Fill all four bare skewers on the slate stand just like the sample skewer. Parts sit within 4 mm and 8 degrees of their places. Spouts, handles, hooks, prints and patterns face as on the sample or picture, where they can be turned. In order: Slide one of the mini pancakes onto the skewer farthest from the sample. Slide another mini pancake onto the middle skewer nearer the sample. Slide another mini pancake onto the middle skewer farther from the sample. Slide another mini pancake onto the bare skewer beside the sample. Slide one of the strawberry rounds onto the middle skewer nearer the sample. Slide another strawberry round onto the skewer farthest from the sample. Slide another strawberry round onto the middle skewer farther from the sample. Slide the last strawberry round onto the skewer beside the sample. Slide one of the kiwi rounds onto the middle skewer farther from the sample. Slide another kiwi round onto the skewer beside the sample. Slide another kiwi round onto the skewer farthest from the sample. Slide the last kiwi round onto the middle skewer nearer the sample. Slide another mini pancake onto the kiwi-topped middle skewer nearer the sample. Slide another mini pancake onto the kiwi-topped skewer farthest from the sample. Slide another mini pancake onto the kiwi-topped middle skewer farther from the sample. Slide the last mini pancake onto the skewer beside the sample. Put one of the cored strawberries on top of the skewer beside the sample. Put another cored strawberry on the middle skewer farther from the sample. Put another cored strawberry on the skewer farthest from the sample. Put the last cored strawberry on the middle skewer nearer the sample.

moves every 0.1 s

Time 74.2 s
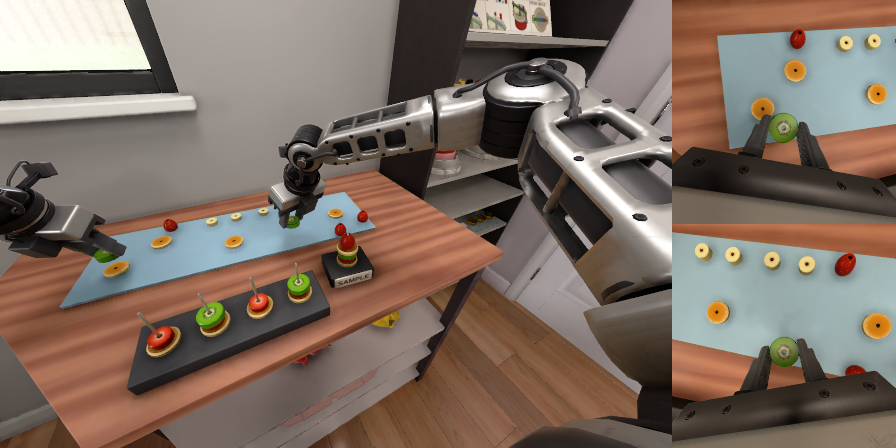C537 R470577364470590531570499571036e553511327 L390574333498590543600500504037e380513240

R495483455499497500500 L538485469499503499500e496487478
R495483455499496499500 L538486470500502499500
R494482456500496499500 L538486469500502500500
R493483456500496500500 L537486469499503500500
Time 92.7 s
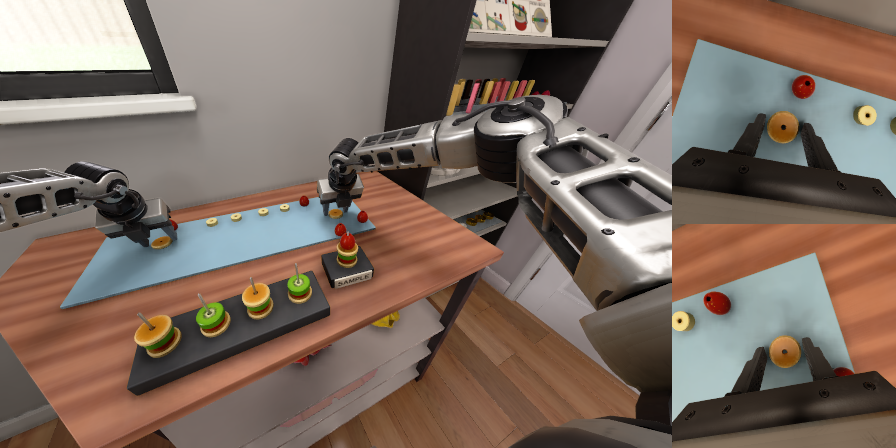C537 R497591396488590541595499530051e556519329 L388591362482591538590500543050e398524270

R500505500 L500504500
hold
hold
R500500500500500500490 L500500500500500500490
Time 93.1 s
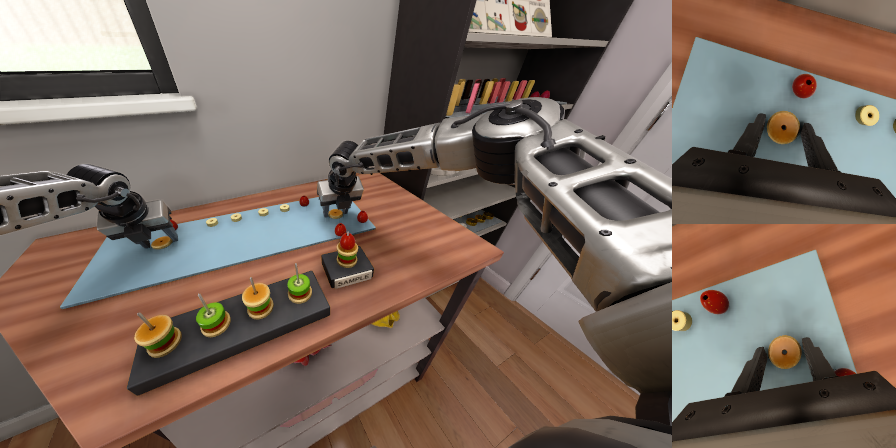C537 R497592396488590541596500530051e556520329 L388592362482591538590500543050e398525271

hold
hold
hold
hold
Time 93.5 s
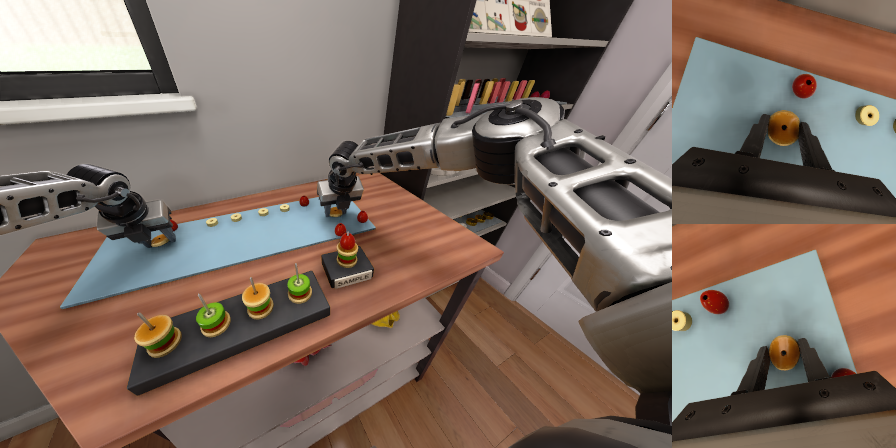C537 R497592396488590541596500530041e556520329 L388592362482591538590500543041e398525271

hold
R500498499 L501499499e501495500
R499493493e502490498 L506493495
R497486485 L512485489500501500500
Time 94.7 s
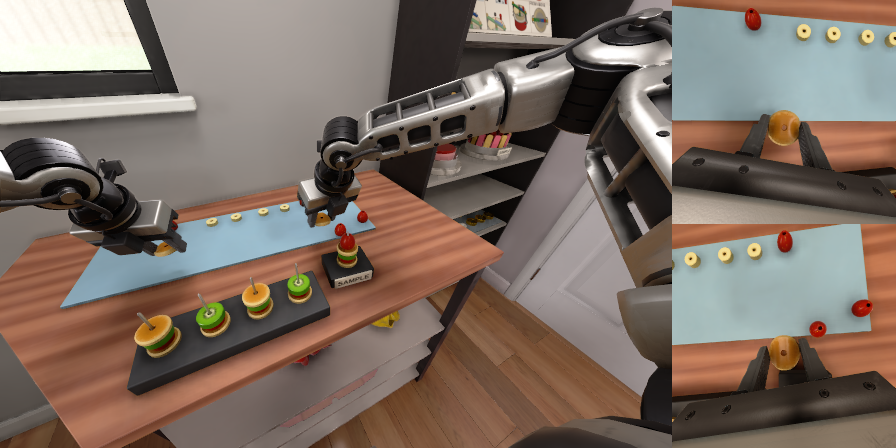C537 R489574360479590538587499550041e568502322 L417574335492590542598500518041e388504251

R489483454499491500500 L537482466499510499500
R490483455500491500500 L538482466499510500500
R490483455500492500500 L538483465500510500500
R489484454499492500500e497485492 L537485465500510500500e502486489
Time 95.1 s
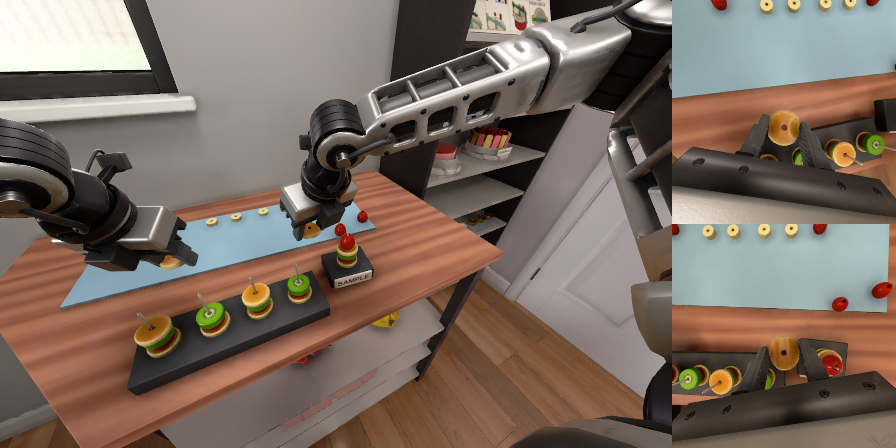C537 R485566340474590535579499561041e569496318 L434566320498590543600500503041e387499245

R489489455499491500500e494485493 L536488467500510500500e504486492
R491493459500492500500 L534493469499509500500e505489497
R493500470500494500500 L525501477499507499500e503495500
R496506483499496500500 L514506487499505499500
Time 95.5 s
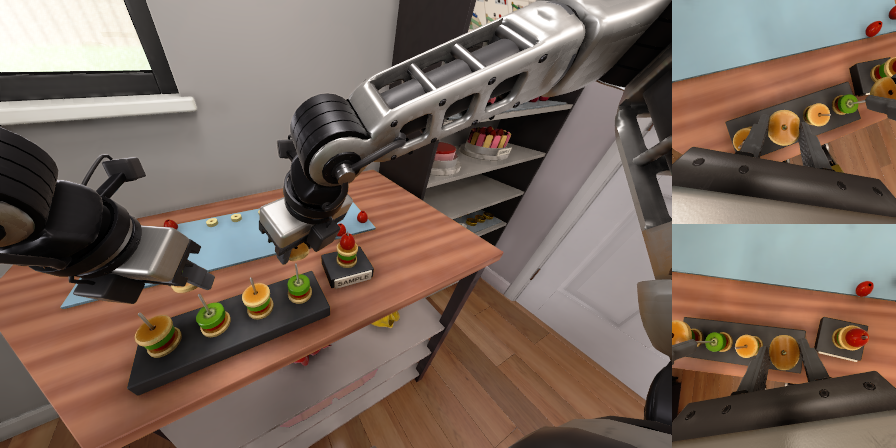C537 R481563322470590531571499570041e566491316 L448564307505591542599500490041e389494243

R498506493 L506506495
L502503499500501500500
L500500500
R500500500
R500501500 L500500500
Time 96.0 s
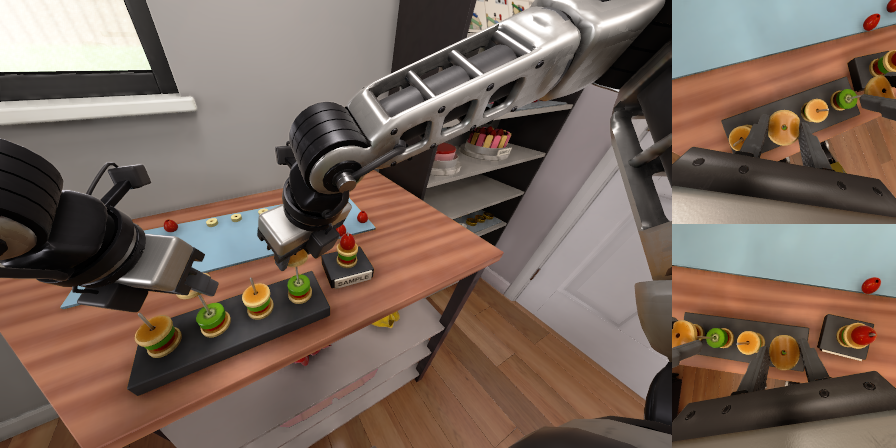C537 R481565321470591530571500571041e565491316 L449565306505591542599500488041e389495243

R500503500 L500503500
R499505500 L500505499
R499507500 L500506499
R500507500 L500507499
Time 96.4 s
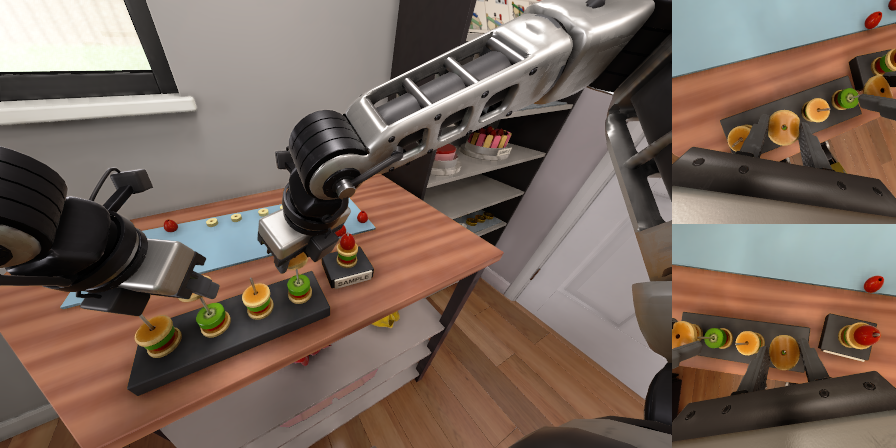C537 R481567321470591530571500571041e564492317 L449566306505591542599500488041e389495244

R501506500 L500507500
R500505500 L500505500
R500504500 L500504500
R500503500500500500510 L500503500500500500511
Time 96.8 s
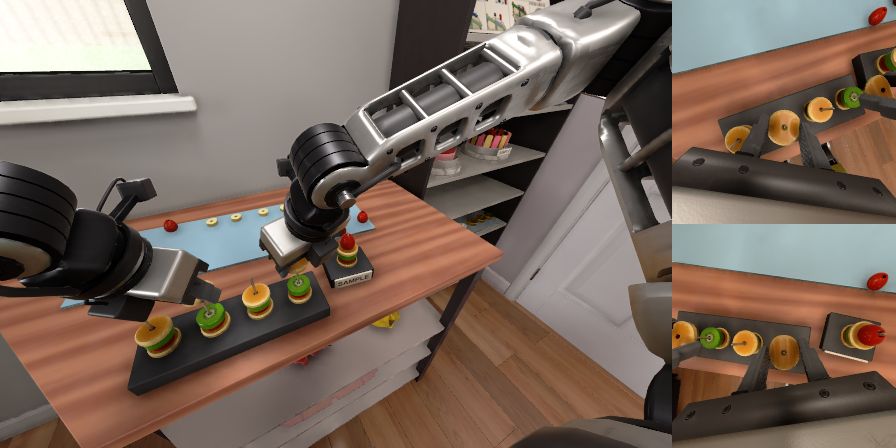C537 R481569321470591530571500571041e564493317 L449569306505591542599500488041e389496245

R500502500
hold
hold
R500498500 L500499500
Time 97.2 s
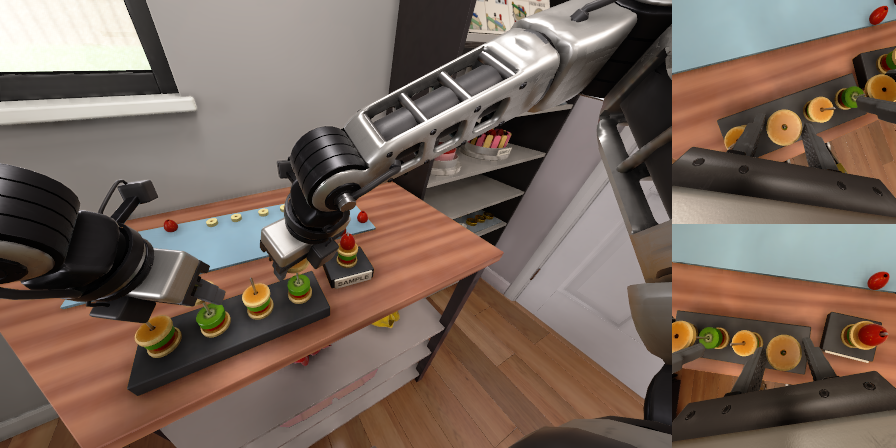C537 R481569321470591530571500571051e564493318 L449569306505591542599500488052e389496245

R500490500 L500490500
R500482500 L500482500
R499483501 L501483502
R498488502 L501488504
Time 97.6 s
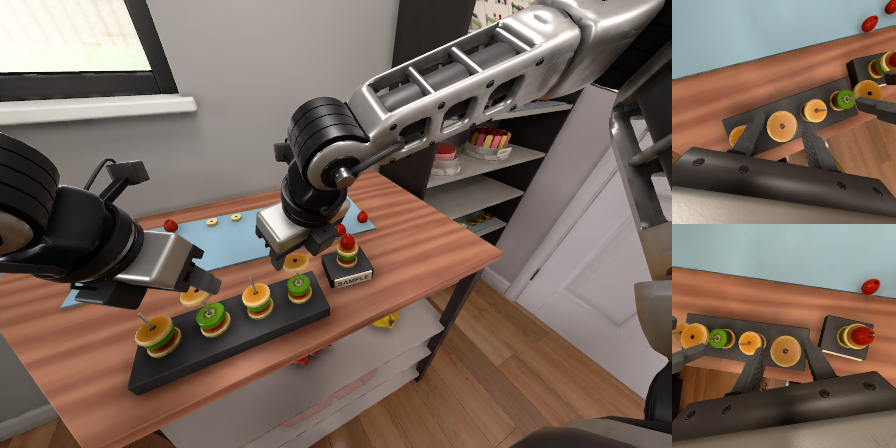C537 R481563321470590530571500571051e565492316 L449563306505591542599500488052e389495243

R498495502 L500494504
R499498501 L500498501
hold
hold
R500500500500500500462 L500500500500500500461
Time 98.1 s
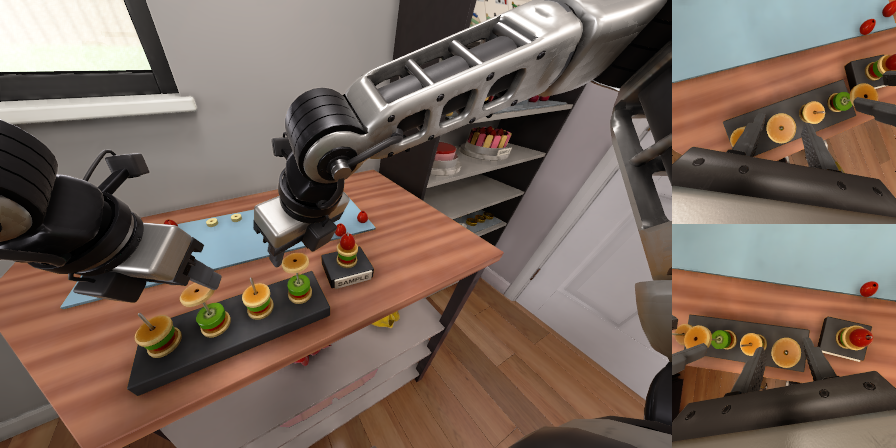C537 R480562322470591530571500571051e565491316 L449562307505591542599500488052e389494243

hold
hold
hold
R500501500 L500501500
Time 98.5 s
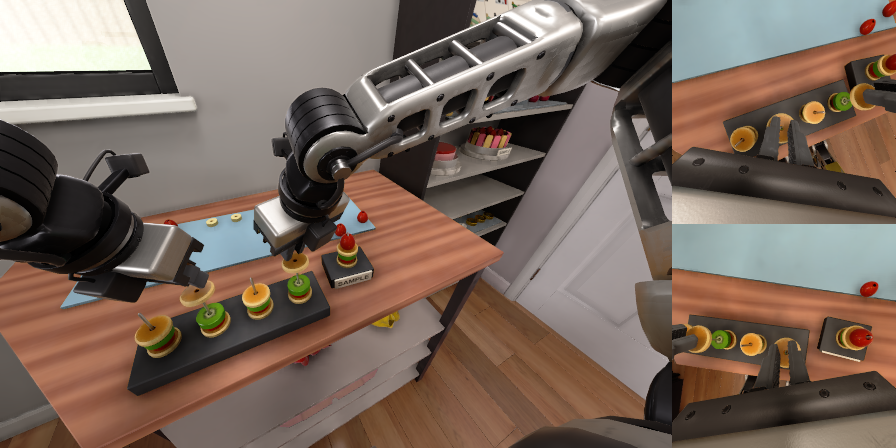C537 R480562322470591530571500571013e565491316 L449562307505591542599500488013e389494243

R500504500 L500504500
R500507500 L500508500
R500509500 L500510500e502500502
R501510500 L500510500
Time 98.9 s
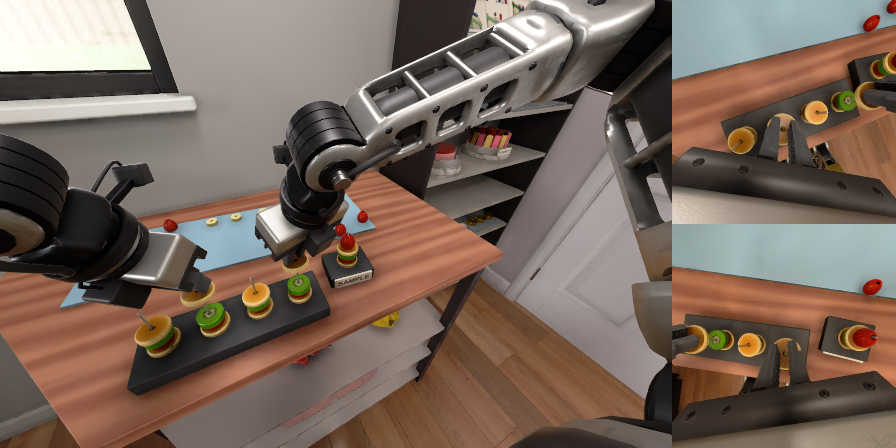C537 R480565322470591530571500571013e565492317 L449565307505591542599500488013e390494244

R501512500e496501502 L500511500
R500515501 L500515500
R500519500 L500519500
R500521500 L500521500
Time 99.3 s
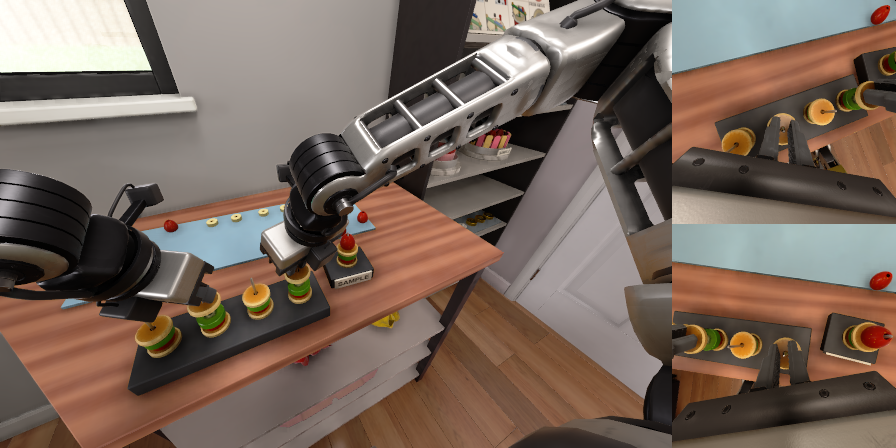C537 R480572322470591530571500571013e563494318 L449572307505591542599500488013e390497246

R500518500 L500518500
R500513501 L500513501
R500507501 L500508501
L500503500
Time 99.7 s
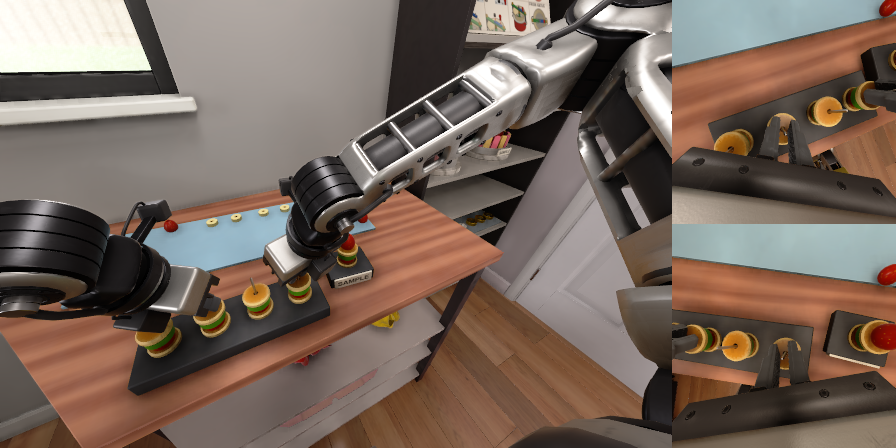C537 R480576322470590530571500571013e561496320 L449576307505590542599500488013e390499249

R500502500
hold
R500500500500500499525 L500500500499500500525
R500491501 L500490500
R501478502 L501478502500500500500
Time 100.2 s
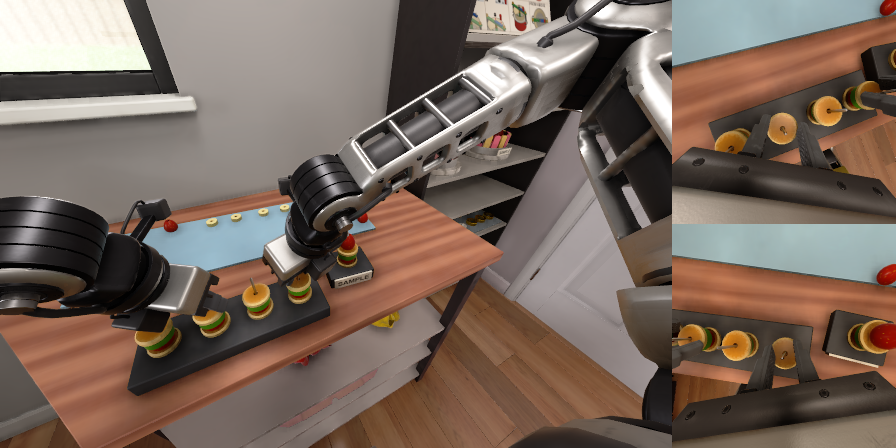C537 R480575322471591530571499571039e561496319 L449575307505591541599500488038e390498248

R504464507500499501500e518487488 L507468509501503500500
R508459513 L515466518501506500500
R514466525500499500500 L524478529502508500500e519490518
R519477535 L530493537502508500500e525496531
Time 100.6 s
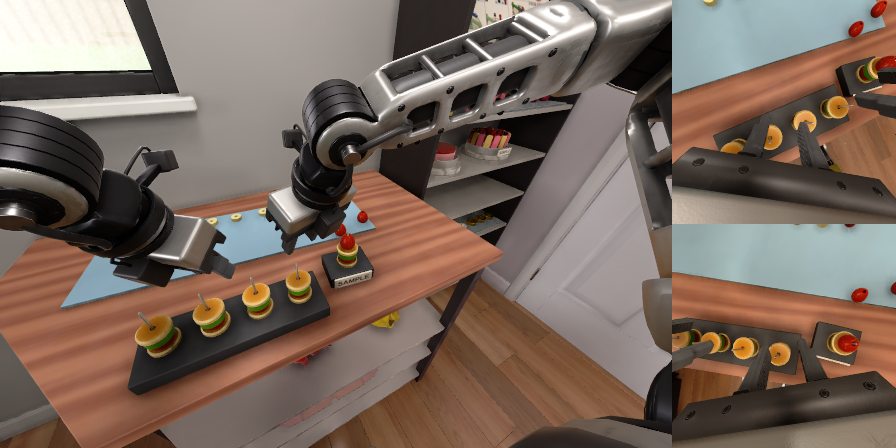C537 R484559328470590530570500572038e571492315 L455562314508590543598500481038e394494251

R523491541500499500500 L533503541501508499500e527504537
R524502543500498500500 L532508541502507499500e527509536
R524511543 L532510541502507499500e528512534
R523515542500499499500 L532511541502508499500
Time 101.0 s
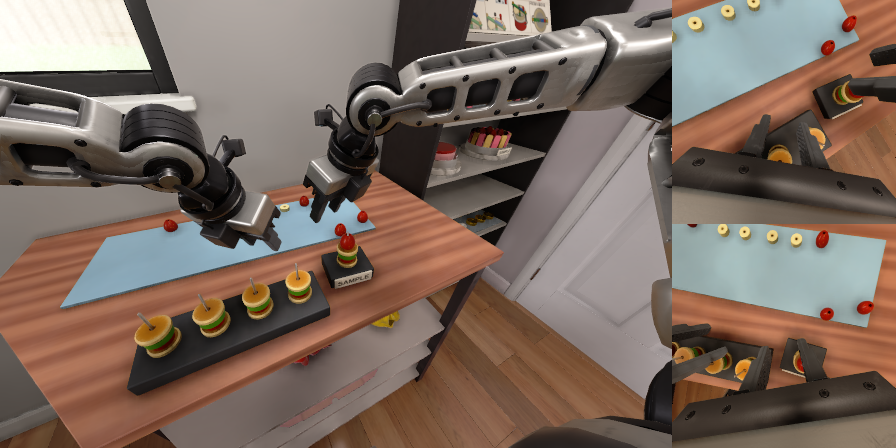C537 R494559346469591529568500573038e581499315 L469565332514589543595500470038e406497266

R523517541 L533511540502508499500
R523517541500499500500 L532511540502508499500
R523517541 L532510541503508499500
R523518541500499500500 L532511541503508499500
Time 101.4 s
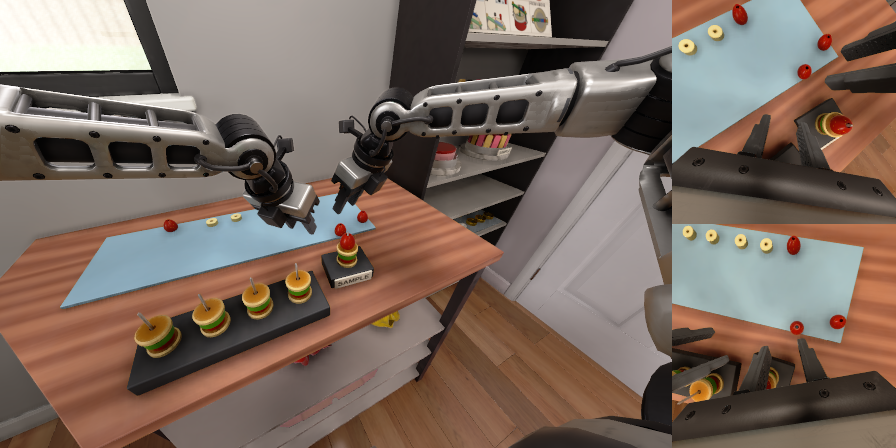C537 R504566365469591528567500574038e585507317 L483570350520588543591499458038e420506279

R522519540500498500500 L532512541502508499500
R522520539 L531514540502507499500
R521522537501499500500 L529516537502507499500
R518523533501499500500 L525518533502507500500
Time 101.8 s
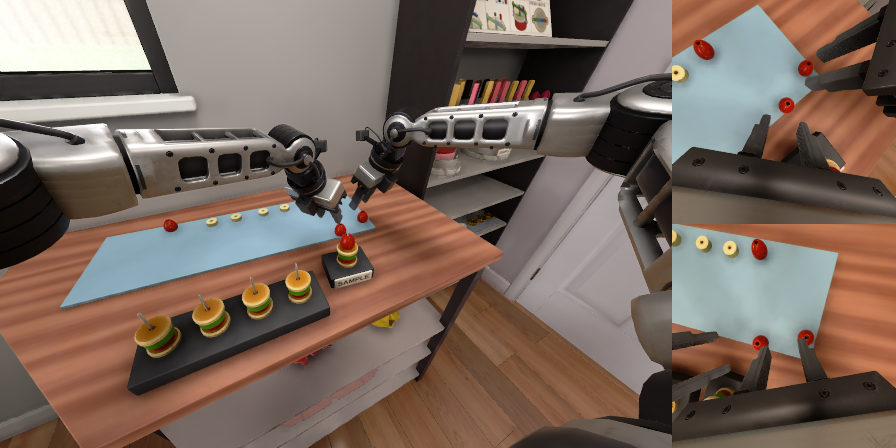C537 R513575382468591527566500575038e584515320 L497575367527587542585499448038e437519288

R512520522e493509506 L517519523502505500500
R506516511 L508517512501503500500
R502508504 L502509505501502500500
L500503502
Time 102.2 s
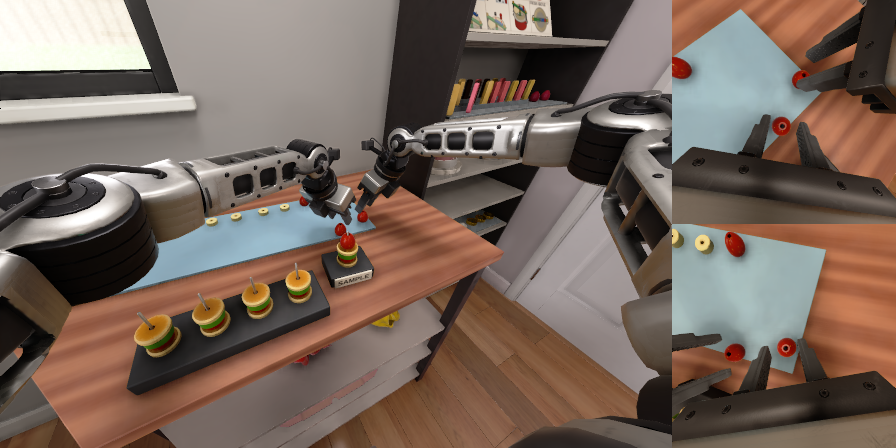C537 R517582388468591527565500576038e583518321 L502581373529586541582500443038e448528289

R500500500
hold
R500501500 L500502500
R500506501 L500506500500502500500
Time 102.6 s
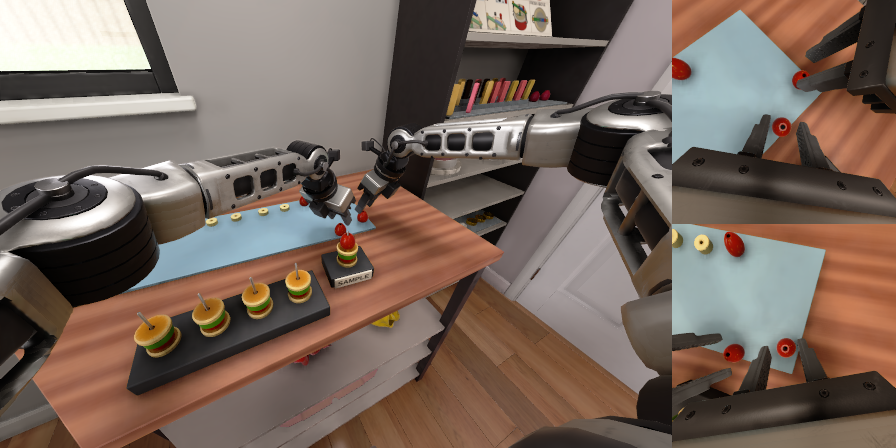C537 R517582389468591528565500576038e583518321 L502582374529586542582500443038e448528290

R499511501500501500500 L500512500501504499500
R499516501500502500500 L500517500501505499500
R499518500500502500500 L500518500500505500500
R500515500 L501515500500504500500
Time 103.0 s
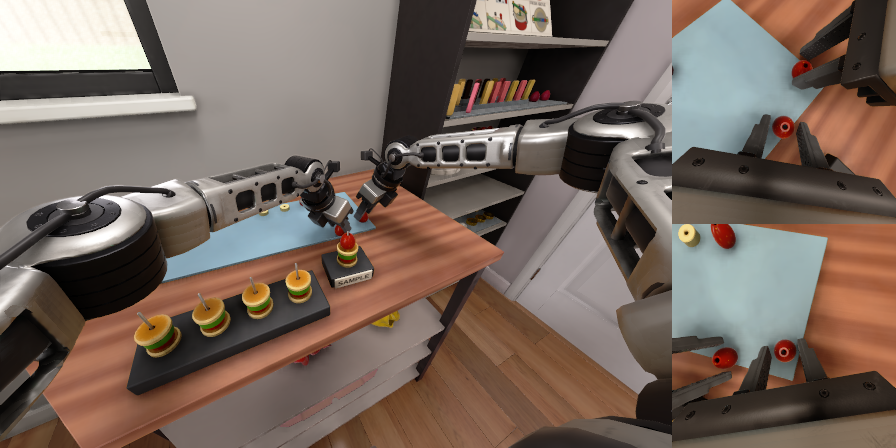C537 R516589389469591528567500574038e582520322 L502589373533586540578500437038e448533290

R500510500 L500510500
R500504500
hold
R500501500500501500490 L500500500500500500490
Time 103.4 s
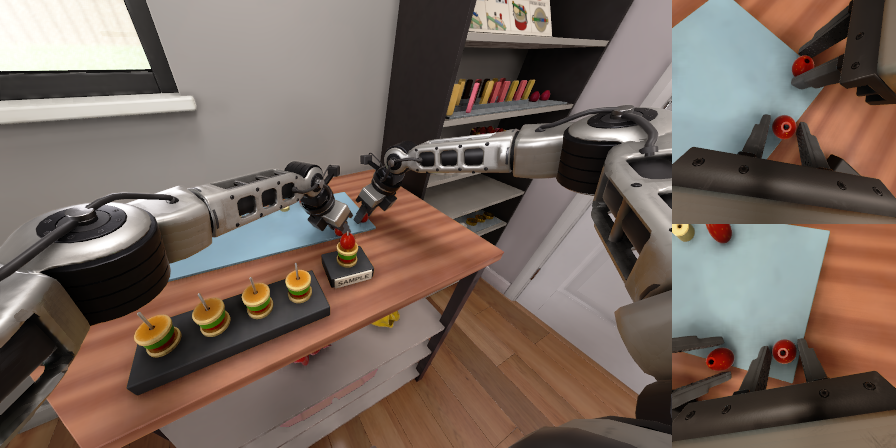C537 R516591389469591529567500574038e581521322 L502591373533585540577500436038e448534290

hold
R500500500
hold
R500498500 L500498500
R499491498 L499490499
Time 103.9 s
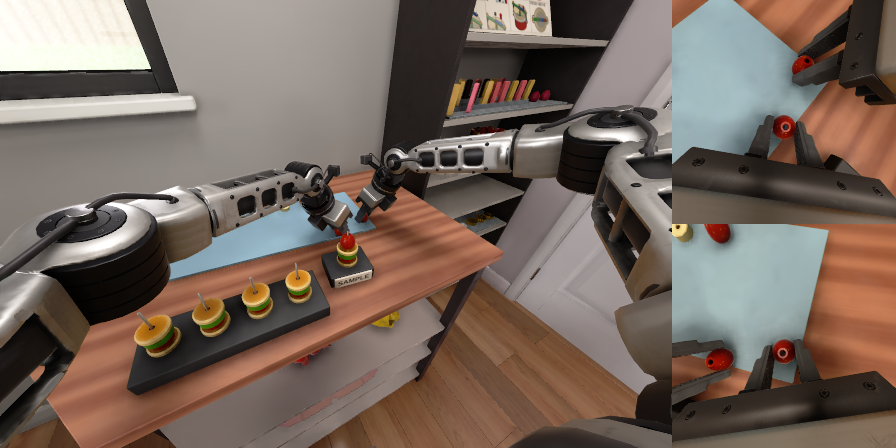C537 R516591389469591529568500574029e581521322 L502591373533585540577500436029e448534290

R497482495 L497479496500499500500
R493474486 L491469488500497500500
R488471477500501500500 L483464480500495500500
R484473470500502500500 L477467472500495500500
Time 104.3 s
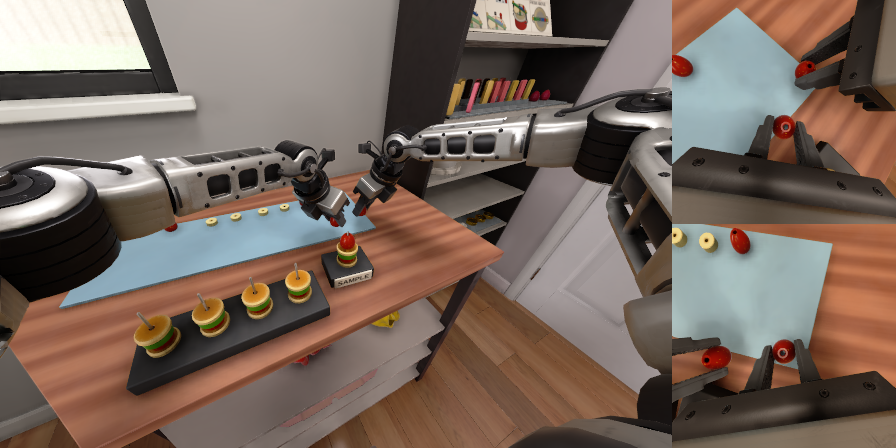C537 R513581383469591529568500573029e584516320 L498579369531585541580500439029e437524288

R481477466e503480493 L473474466500495500500e456462484
R480481463500501500500 L471480463499494500500
R479483462500502500500 L469483461499494500500
R480486462 L469487461499494500500
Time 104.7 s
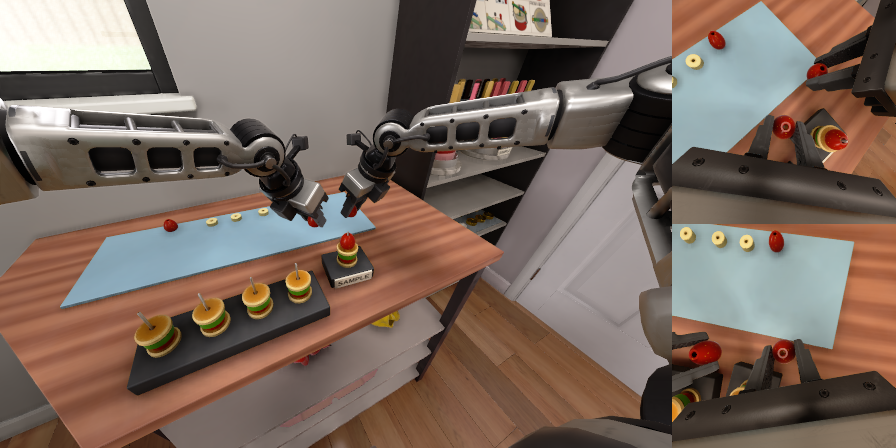C537 R505572367470590530570499571029e585508317 L486569353528585544584500446029e419509280

R479487462499502500500 L468489460499494500500
R479488461 L468491460499494500500
R479488461500501500500 L468491460500495500500
R479488461500502500500e486481498 L468491460500495500500
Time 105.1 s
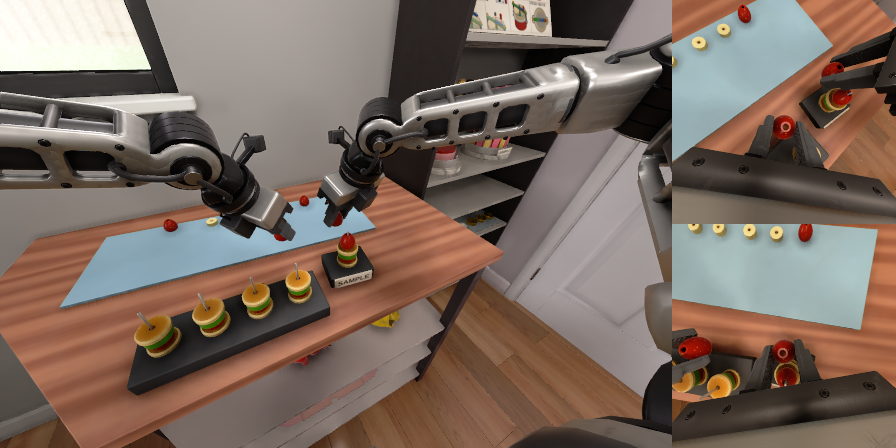C537 R496566350471591531572500570029e582503317 L472564335524585547589500454029e404501267

R479488461 L468492460499494500500
R479490461500502500500 L468493460499494500500
R479492461 L468495460499494500500e473495459
R479494462499501500500 L468498462499494501500
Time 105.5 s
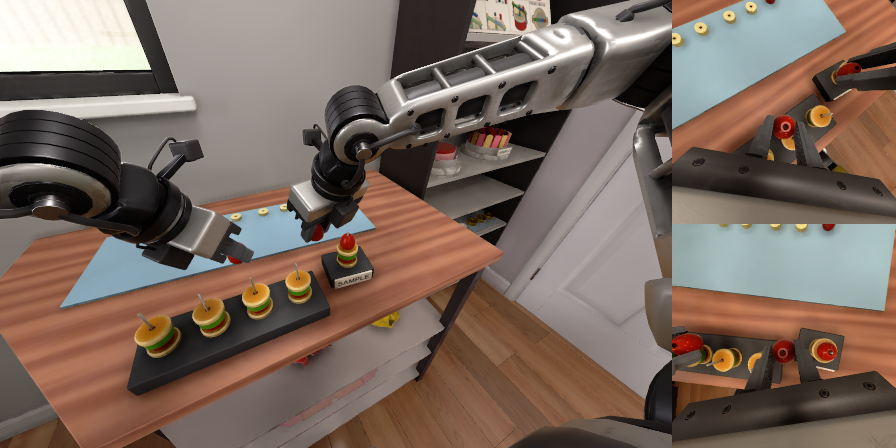C537 R487562333472590532574499568029e573495316 L459561318520585548593499462029e391498249

R481498465499501500500 L471501465499495501500
R487504476500502500500 L480506475500496500500
R493508486 L488509486500497500500
R497506495 L495507494
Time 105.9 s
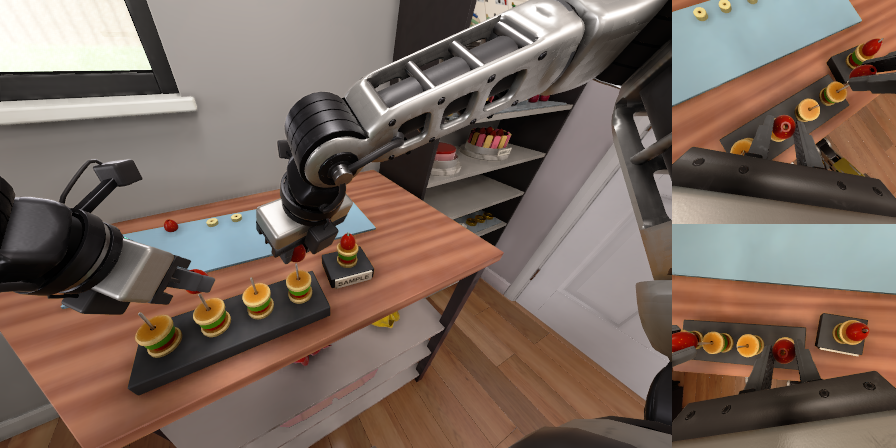C537 R482563322473591532575499566029e564491316 L450563306517585550595500468029e384501238

R499503499
L500501500
hold
hold
R501501500 L500501500499500500500
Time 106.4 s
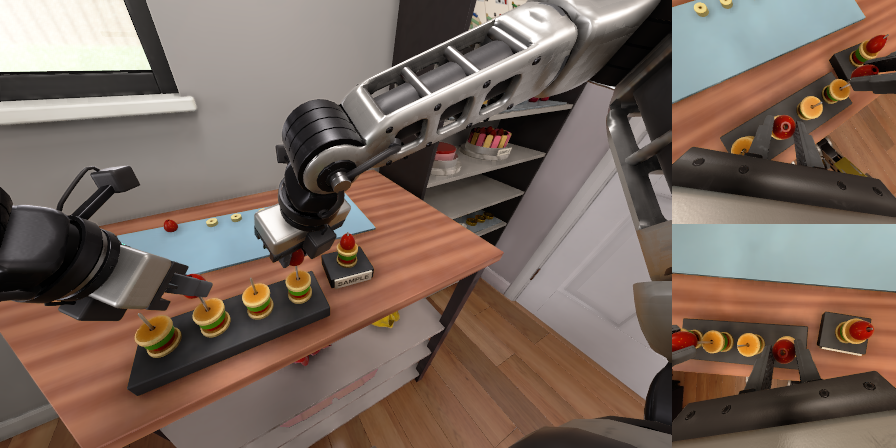C537 R481564321472591532575500566029e564491316 L449564306517585549595500468029e383501237

R501503500 L500502499
R500504500 L500504500
R500505500 L500506500
R500507500e497500500 L500507500
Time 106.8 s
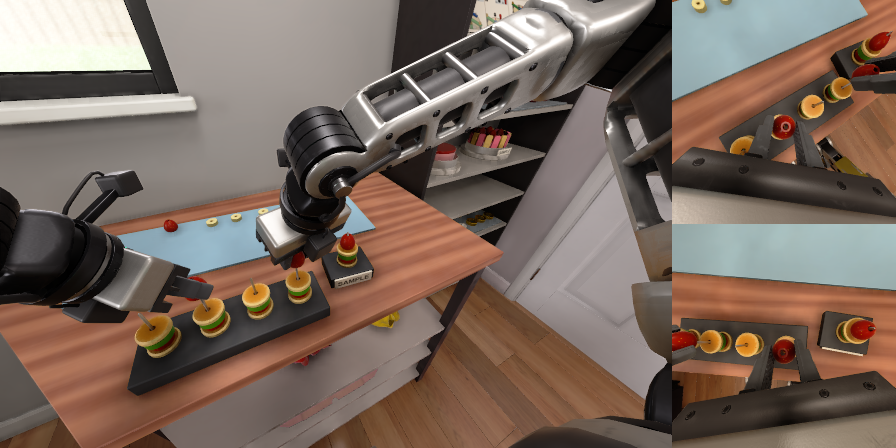C537 R481566321472591532575500566029e564492317 L449566306517586548595499468029e383502238

R500508500e497500500 L501507500
R500508500 L500508500
R500509500 L500509500
R500509500 L500509500
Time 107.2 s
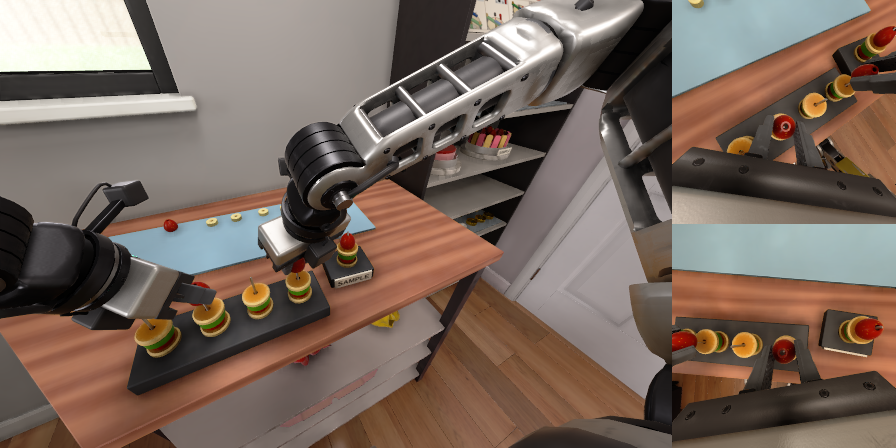C537 R481569321472591532575500566029e562492317 L449569306517586549595499468029e383503239

R500509500 L500509500e501500503
R500509500 L500509500
R500509500 L500508500
R500509500 L499509500
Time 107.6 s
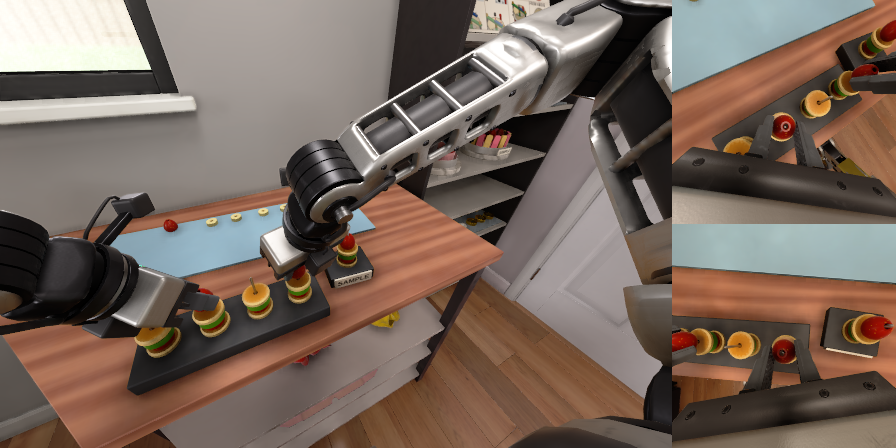C537 R481572321472591532575500566029e561493318 L449572306517586549595499468029e383504240

R500508500 L500509500
R500507500 L500507500
R500505500 L500505500
R500503500
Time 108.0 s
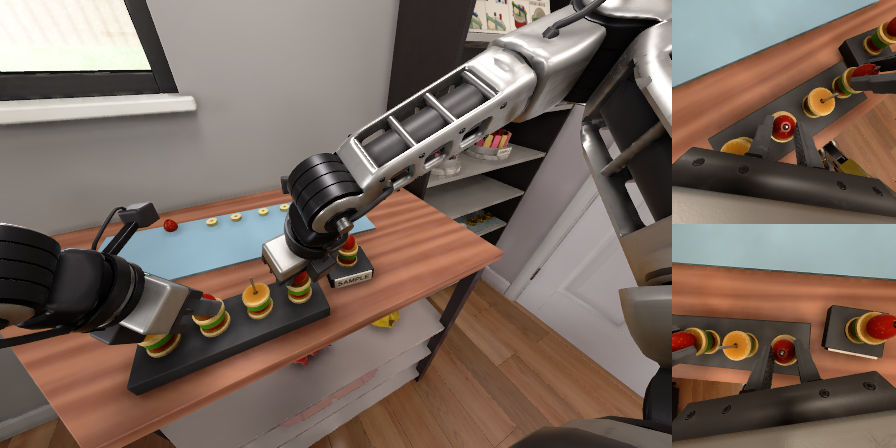C537 R481575321472591532575500566029e560495319 L449575306517586549595500468029e383505241

hold
hold
R500501501500500500509 L500501501500500500509
hold
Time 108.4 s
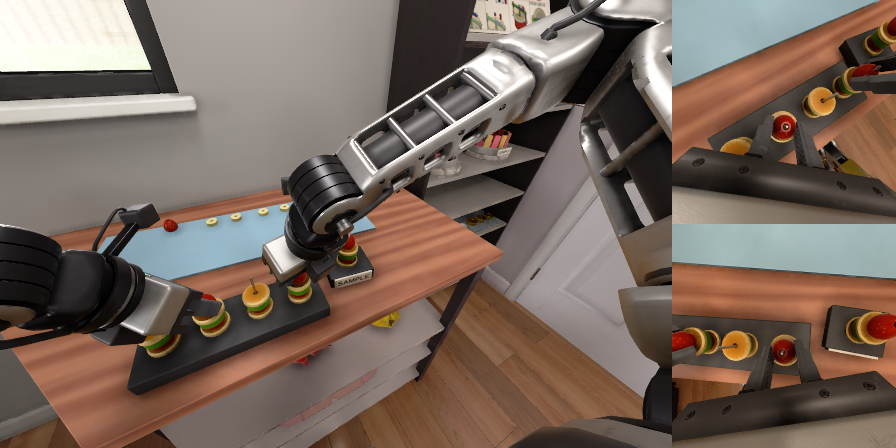C537 R481575321472591532575499566039e560495319 L449575306517586549595499468032e383505241

hold
R500499500
R500497500 L500497500
R500489500 L500489499
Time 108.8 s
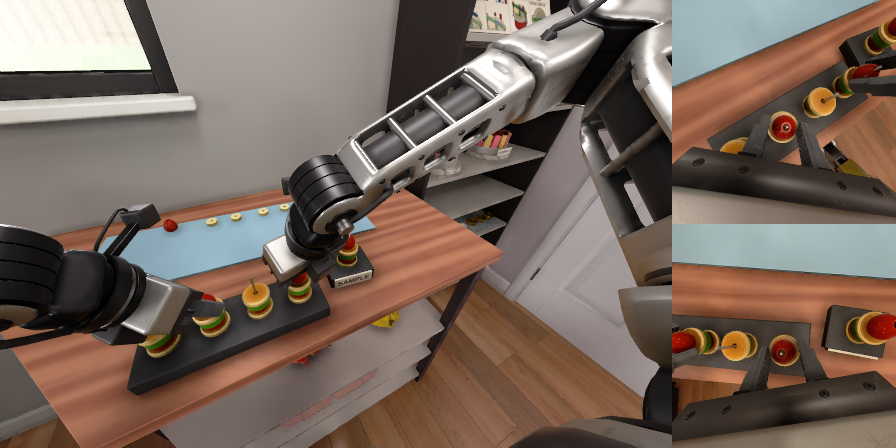C537 R481575321472591532575500566038e560495319 L449575306517586549595499468038e383505241

R499480503 L499478500
R499471512501502501500e509489491 L493470508500497500500
R498467523501504501500 L485468518501493500500
R497474535502504501500 L475480528501492500500e501494496
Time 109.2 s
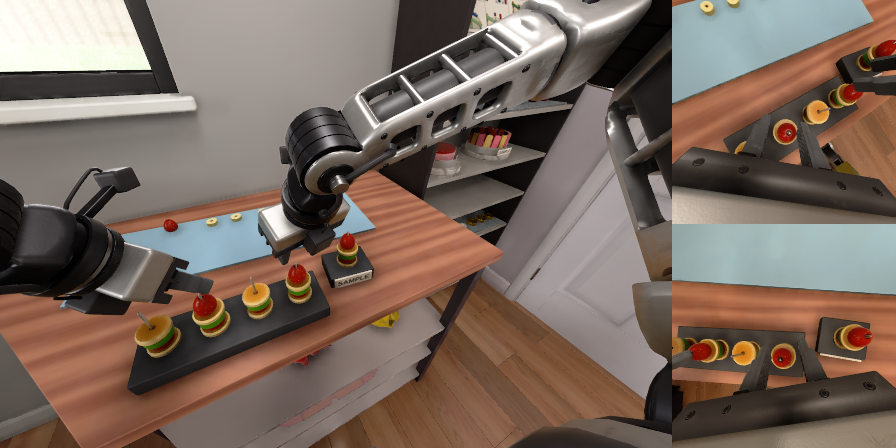C537 R481564326472590534577500564038e564491316 L446564309514585550596500473038e383501238

R496486544502505502500 L469494535501491500500e500500502
R496498548502505502500 L466504539502491500500e500506508
R496504548503505502500 L467509539502491500500e500508511
R495508547503505502500 L467510538502491500500e502507513
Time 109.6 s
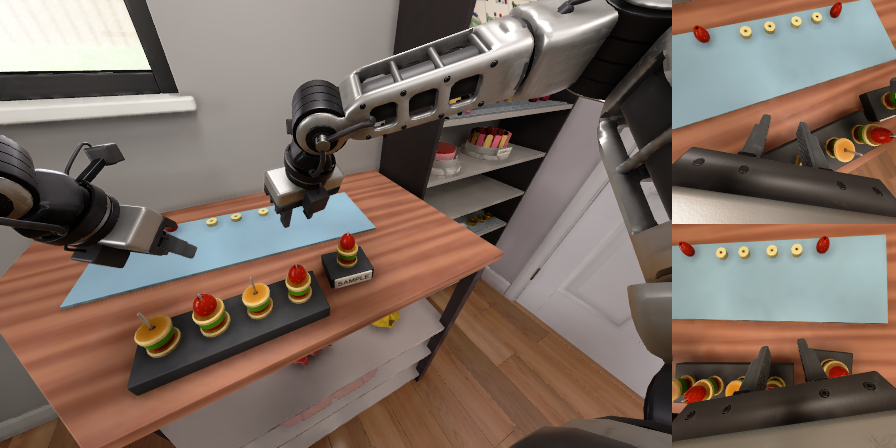C537 R479561346472588539581500558038e564494318 L432564325508584553599500486038e384503241

R495511547503505502500 L466511537502491500500
R496513547503505501500 L466511538502491500500
R496513546503505501500 L467511538502491500500
R496513546503505502500 L468511538502491500500
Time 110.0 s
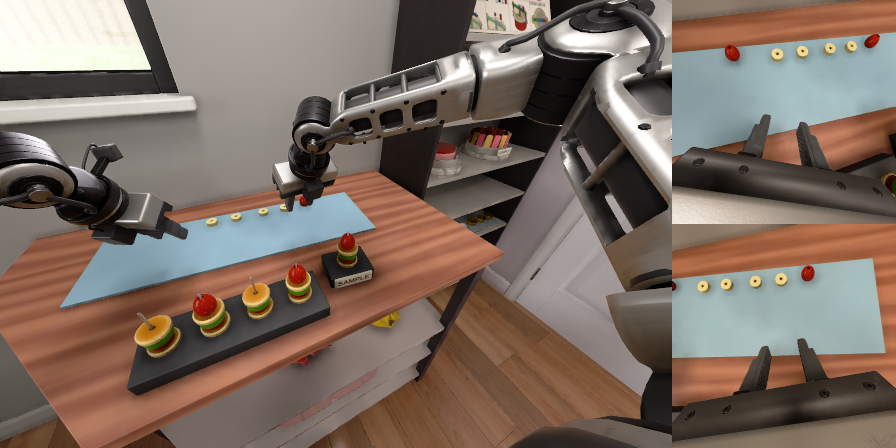C537 R477566367474586544586500552038e558501323 L417568342501583556600500499038e385507248

R496514546503505502500e482515508 L467511537502491500500e509509522
R496514546503505502500 L467511538502491500500
R495514546504505502500 L467511538502491501500
R495514546504505501500 L467512538502491501500
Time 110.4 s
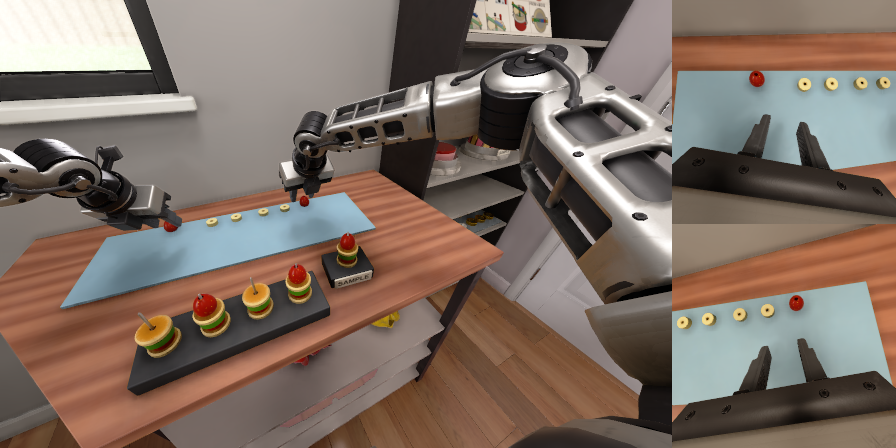C537 R475572384475584548589500546038e550509326 L404573356494582557599500511038e390513258

R495514545503505501500 L468512537502491500500
R495515543503505502500 L469512535502491500500
R495515540503505502500 L472512533502492501500
R496512529502503501500 L479512525502494501500
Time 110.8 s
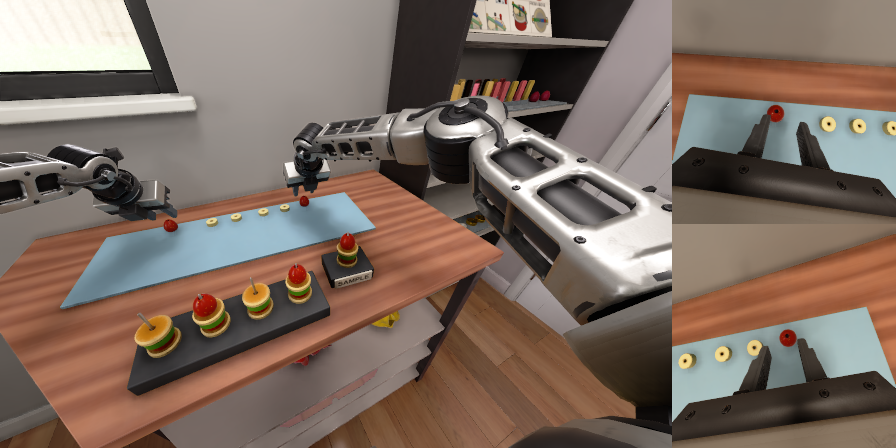C537 R473579406478581554592500538038e537521328 L388579373485581557597500526038e398523270

R497510517502502500500 L488511515501496500500
R498505508 L495505507501497500500
hold
L500500500
